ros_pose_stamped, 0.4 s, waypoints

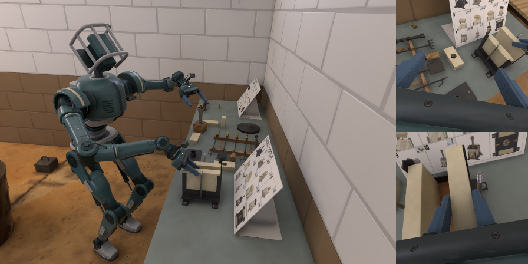R 662 -95 155, 74 26 -62, 33 -94 0, 32. L 484 269 346, 78 -30 -54, -36 -93 0, 110. Base. Camera 1073 -967 826, -38 81 -44, 90 44 2
right_pose: {position: {x: 0.6617, y: -0.0949, z: 0.1550}, orientation: {x: -0.888, y: -0.152, z: -0.428, w: 0.071}}
right_gripper: {position: 0.0319}
left_pose: {position: {x: 0.4835, y: 0.2689, z: 0.3461}, orientation: {x: 0.864, y: -0.160, z: 0.469, w: 0.087}}
left_gripper: {position: 0.1099}
base: {forward: 0.0000, left: 0.0000, turn_left: 0.000}

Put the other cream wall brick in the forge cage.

right_pose: {position: {x: 0.6608, y: -0.0959, z: 0.1468}, orientation: {x: -0.889, y: -0.152, z: -0.427, w: 0.071}}
right_gripper: {position: 0.0000}
left_pose: {position: {x: 0.4831, y: 0.2687, z: 0.3462}, orientation: {x: 0.864, y: -0.160, z: 0.469, w: 0.087}}
base: {forward: 0.0000, left: -0.0001, turn_left: 0.000}
